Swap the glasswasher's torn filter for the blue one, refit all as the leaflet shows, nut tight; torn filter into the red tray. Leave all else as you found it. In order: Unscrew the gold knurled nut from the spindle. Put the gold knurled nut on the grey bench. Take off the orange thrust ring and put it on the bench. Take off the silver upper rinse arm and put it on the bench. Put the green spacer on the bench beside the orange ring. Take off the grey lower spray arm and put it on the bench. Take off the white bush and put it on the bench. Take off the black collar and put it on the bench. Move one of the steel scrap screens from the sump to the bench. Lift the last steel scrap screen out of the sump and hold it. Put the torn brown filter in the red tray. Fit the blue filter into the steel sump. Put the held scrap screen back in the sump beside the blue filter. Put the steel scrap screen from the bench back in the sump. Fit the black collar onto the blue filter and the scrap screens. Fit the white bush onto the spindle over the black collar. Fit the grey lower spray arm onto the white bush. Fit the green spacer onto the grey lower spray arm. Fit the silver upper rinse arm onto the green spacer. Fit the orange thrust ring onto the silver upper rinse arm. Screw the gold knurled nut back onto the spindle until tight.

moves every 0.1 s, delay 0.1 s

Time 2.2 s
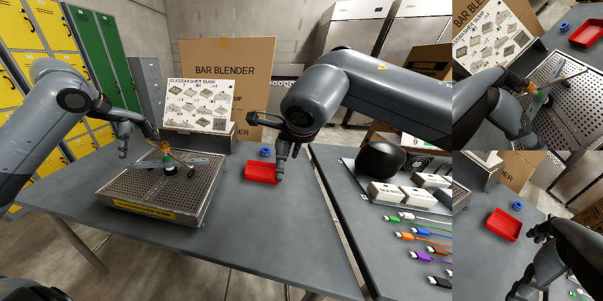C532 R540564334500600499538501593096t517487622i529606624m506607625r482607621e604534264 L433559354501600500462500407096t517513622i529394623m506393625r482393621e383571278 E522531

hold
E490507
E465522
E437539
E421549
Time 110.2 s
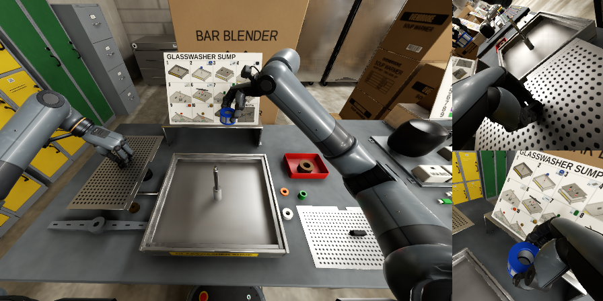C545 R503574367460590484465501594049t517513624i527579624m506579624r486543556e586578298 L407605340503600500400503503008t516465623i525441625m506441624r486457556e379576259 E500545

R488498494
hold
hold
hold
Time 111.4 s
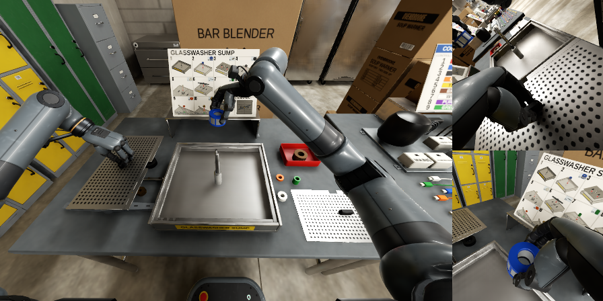C545 R496573364460590482461501592049t517513624i527580624m506579625r486543556e583578300 L407605340503600500400503503008t516465623i525441625m506441624r486457556e379576259 E500545

B449500499
R500500501 B458500499
B470500499
B484500500
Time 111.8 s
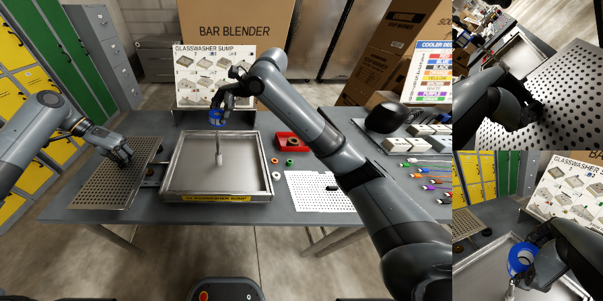C545 R496573364460590483461501592049t517513624i527579624m506579625r486543556e583578301 L407605340503600500400503503008t516465623i525441625m506441624r486457556e379577259 E500545

hold
hold
hold
hold
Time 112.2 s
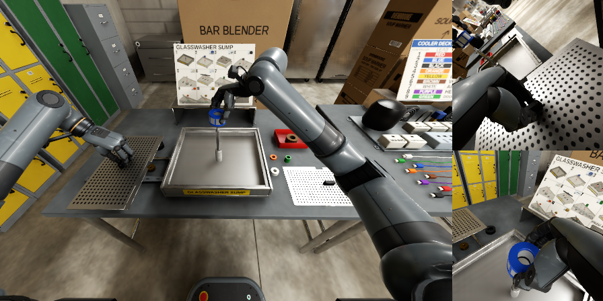C546 R496573364460590482461501592049t517513624i527580624m506579625r486543556e583578300 L407605339503600500400503503008t516465623i525441625m506441624r486457556e379576258 E500545

hold
hold
hold
hold
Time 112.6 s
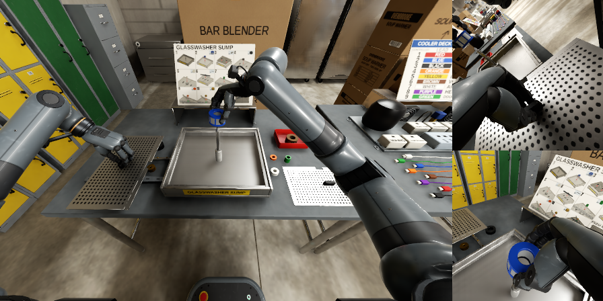C545 R496573364460590482461501592049t517513624i527580624m506579625r486543556e583578300 L407605340503600500400503503008t516465623i525441625m506441624r486457556e379576259 E500545

hold
R500500499
R500504499
R499510499500499500500
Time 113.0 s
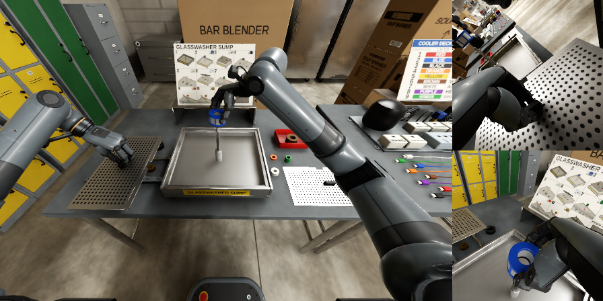C545 R495573364460590482461501592049t517513624i527580624m506579625r486543556e583578300 L407605340503600500400503503008t516465623i525441625m506441624r486457556e379576259 E500545

R499513499
R499513499
R499515499
R500519499
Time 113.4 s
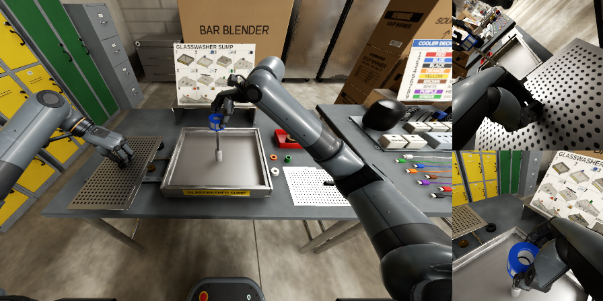C545 R495578364460590482460501592049t517513624i527580624m506579625r486543556e583580298 L407605339503600500400503503008t516465623i525441625m506441624r486457556e379576258 E500545

R500526499
R501533500
R501538500
R500541500
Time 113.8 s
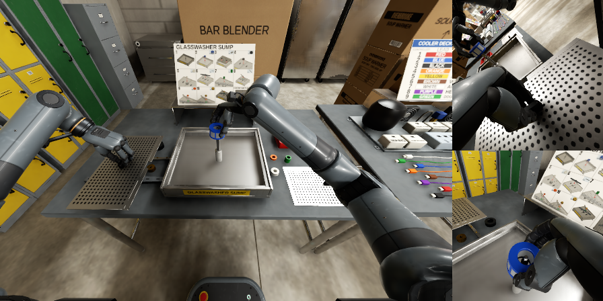C545 R495590364460590482460501592049t517513624i527580624m506579625r486543556e584586295 L407605340503600500400503503008t516465623i525441625m506441624r486457556e379576259 E500545

R500537500
R500531500
R501525499
R501522499
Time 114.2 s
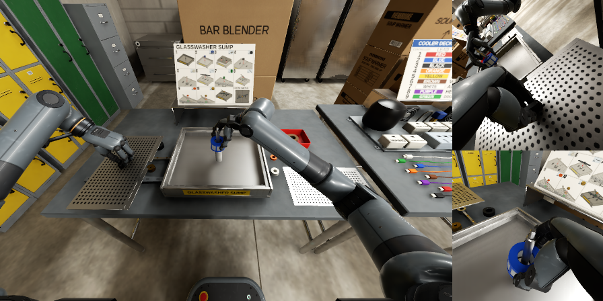C545 R495606364460590482460501592049t517513624i527580624m506579625r486543556e585593290 L407605339503600500400503503008t516465623i525441625m506441624r486457556e379576259 E500545

R501520500
R500521500
R499520499
R500520499
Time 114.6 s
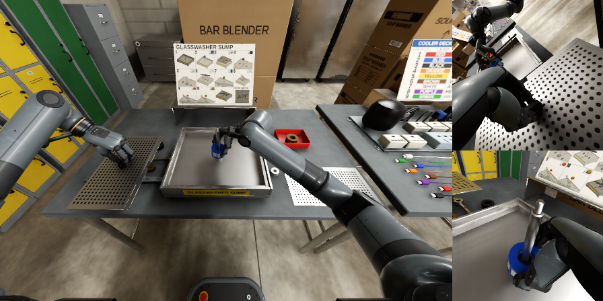C545 R495616364461590482460501592049t517513624i527579624m506579625r486543556e585596288 L407605340503600500400503503008t516465623i525441625m506441624r486457556e379576259 E500545

R500519500
R500517500
R500510500
hold
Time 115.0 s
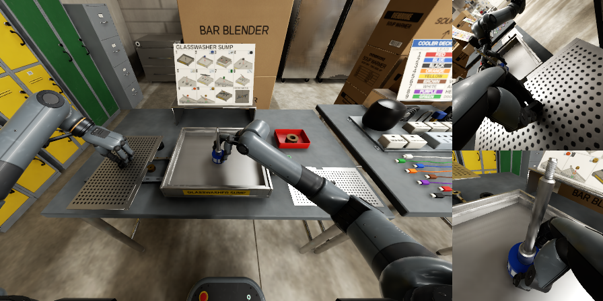C545 R495624364460590482460501592049t517513624i527579625m506579625r486543556e584599286 L407605340503600500400503503008t516465623i525441625m506441624r486457556e379576259 E500545

hold
hold
Rt501513498i500494499m500495499 L512499505
R501500500t500501500i500500501m500499500 L521498509
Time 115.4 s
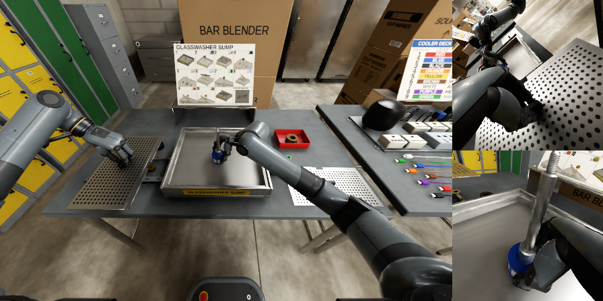C545 R495625364460590482460501592049t517513624i527579624m506578625r486543556e584599286 L408605340503600500400503503008t516465623i525441625m506441624r486457556e379576259 E500545

Rt500499500i500501500m500501500 L516498507
Rt500499500i500501500m500502500 L509498504
R500500499t500499500i500502499m500502500 L519498508
Rt500498500i500503500m500503500 L534498515
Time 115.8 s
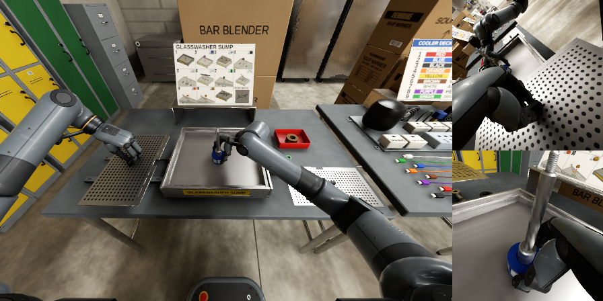C545 R495625364460590482460501592054t517511624i527581625m506580625r486543556e584599285 L415605343503600500400503503008t516465623i525441624m506441624r486457556e381577262 E500545

Rt500492500i501508500m500508500r500499504 L543498519500499500500
Rm500509500r500497506 L545498520
Rt500495500m500506500r500498507 L544498519
R500497499r500499506 L543500518
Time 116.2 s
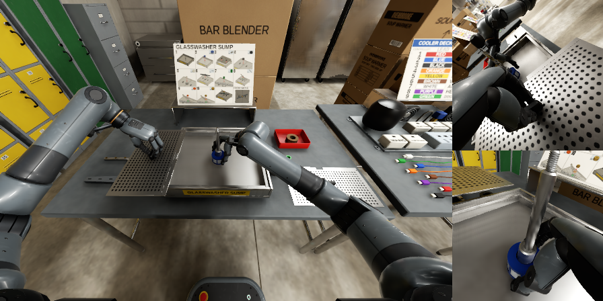C545 R495625364460590482460501592068t517504624i527589625m506589625r487541561e584599285 L433604351502600499400502503008t516465623i525441624m506441624r486457556e386580272 E500545

R504486501r500500504 L543503519
R510476504r500500503 L543505519
R521473508 L543505518
R532475510 L540505517
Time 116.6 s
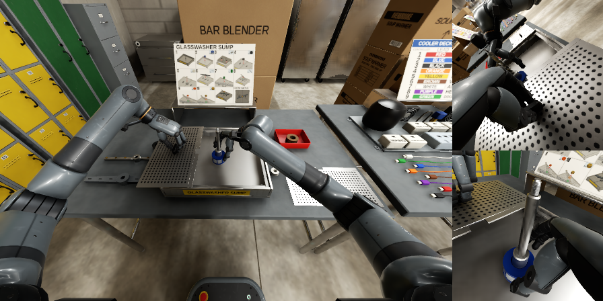C545 R498618365460590482460501592069t517504624i527589625m506589625r487540566e585597286 L453606359502600499400503503008t516465623i525441625m506441624r486457556e396582283 E500545

R542480505501502498500 L531504514500499499500
R548485496501504496500 L521503509
R549488488501505494500e533490480 L510500504
R549491483501505494500e534489477
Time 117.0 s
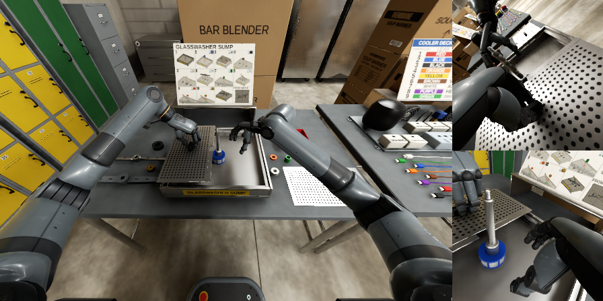C546 R517610366463592485464501593069t517504624i527589625m506589625r487540566e595593283 L465609364503600499400503502008t516465623i525441625m506441624r486457556e405583290 E500545

R549493482501506494500
R550495482501506494500
R550499482501506493500 L500499499
R550504482500506493500
